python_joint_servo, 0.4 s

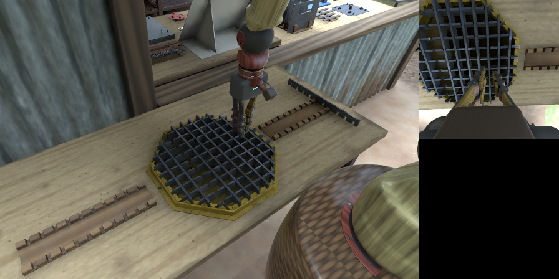R joints 5 20 33 107 -1 20 -9, 497 -39 117, 0 -1 -100, 9 -100 1, 18. Torso joints 382. Base. Camera 13 376 662, 61 -38 -69, -50 -86 3
arm.servo_j([0.082, 0.343, 0.571, 1.865, -0.017, 0.357, -0.156])
arm.gripper.move(0.018)
torso.move(0.382)
base.move(0.000, 0.000, 0.000)

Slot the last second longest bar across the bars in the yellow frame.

arm.servo_j([0.294, 0.374, 0.552, 1.813, -0.039, 0.393, -0.349])
